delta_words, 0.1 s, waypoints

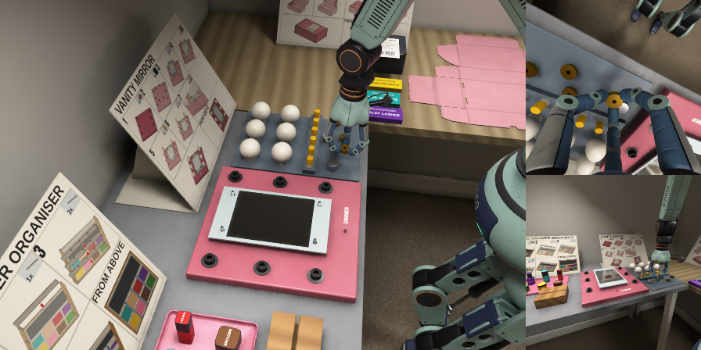R 201 788 940, 0 100 0, -23 0 -97, 20, tips 0 -18 146, 17 10 146, -16 9 146. Base. Camera 841, 0 68 73, 100 -1 0

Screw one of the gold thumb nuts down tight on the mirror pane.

R left 16 up 12 near 15 ccw 5 close 15t500505498i493496497m507496497 B500500500
